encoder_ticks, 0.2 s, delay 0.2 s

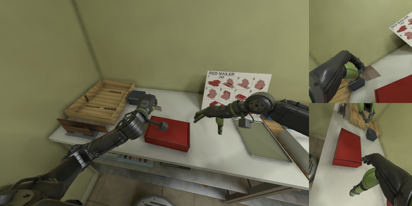R joints 91 61 -93 109 101 -54 -17, 458 -185 156, -2 -1 -100, 47 88 -2, 96, tips 15 -12 123, 21 106 124, 4 106 125, -12 107 122, -28 103 103. L joints 33 28 -45 133 -13 -79 53, 504 92 212, 66 -8 -75, -75 2 -66, 0, tips 15 -41 124, 24 -51 125, 7 -53 124, -10 -43 56, -22 -42 51. Torso joints 453. Base. Camera 105 15 580, 74 14 -66, 18 -98 0
3087,2738,990,3284,3192,1439,1854,96,15,-12,123,21,106,124,4,106,125,-12,107,122,-28,103,103,2421,2365,1536,3558,1897,1145,2650,0,15,-41,124,24,-51,125,7,-53,124,-10,-43,56,-22,-42,51,453,0,0,2048

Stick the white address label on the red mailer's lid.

3093,2591,976,3192,3195,1345,1693,96,15,-13,123,21,106,125,4,106,125,-12,107,122,-28,104,102,2404,2192,1352,3518,1635,1092,2673,0,16,-53,120,21,-44,122,6,-49,122,-11,-44,55,-22,-42,51,452,0,0,2048
